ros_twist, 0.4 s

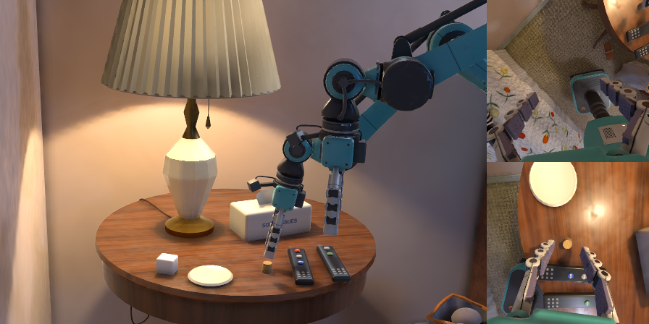R 690 -136 70, 19 2 -98, 12 -99 0, 54. L 537 191 270, 0 0 -100, 0 -100 0, 116. Camera 505 1244 660, 18 -95 -27, -98 -20 4

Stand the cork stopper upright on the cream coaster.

right_twist: {linear: {x: 0.003, y: 0.000, z: -0.008}, angular: {x: 0.00, y: 0.00, z: 0.00}}
right_gripper: {position: 0.054}
left_twist: {linear: {x: 0.000, y: 0.000, z: 0.000}, angular: {x: 0.00, y: 0.00, z: 0.00}}
left_gripper: {position: 0.116}
